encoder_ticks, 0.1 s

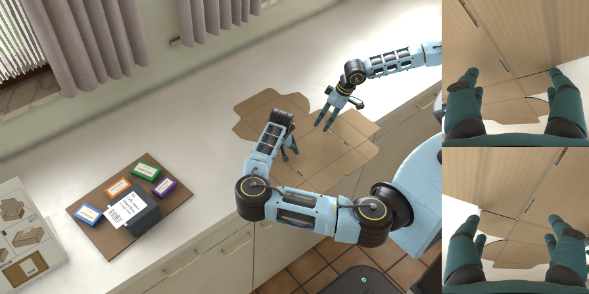R joints 110 38 -122 96 -77 53 116, 538 -132 39, 19 21 -96, -45 89 10, 110, tips 19 -65 132, 19 61 132, -19 61 132, -19 -61 131. L joints 85 43 -92 101 -100 70 125, 522 119 31, 21 -18 -96, 42 90 -8, 112, tips 19 62 132, 19 -66 131, -19 -66 131, -19 66 131. Torso joints 735. Base. Camera -144 752 1119, 56 -34 -76, -57 -82 -5
3294,2482,663,3145,1167,2655,3369,110,19,-65,132,19,61,132,-19,61,132,-19,-61,131,3018,2536,1003,3198,914,2848,3473,112,19,62,132,19,-66,131,-19,-66,131,-19,66,131,735,0,0,2048

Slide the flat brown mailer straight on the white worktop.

3249,2538,723,3054,1280,2641,3314,101,19,-66,131,19,50,132,-19,50,132,-19,-50,131,3038,2514,994,3327,840,2904,3727,112,19,64,131,19,-66,131,-19,-66,131,-19,66,131,735,0,0,2048
